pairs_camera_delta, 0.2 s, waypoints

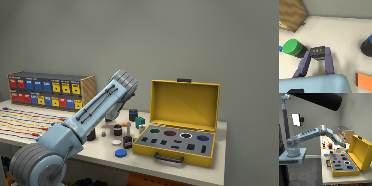R -169 121 1364, -11 15 98, 99 -5 12, 37. Base. Camera 544, -2 -96 -27

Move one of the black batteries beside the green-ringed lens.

position x=+1 y=+3 z=+0 grip=-37 | base forward=+0 left=+0 turn_left=+0.0
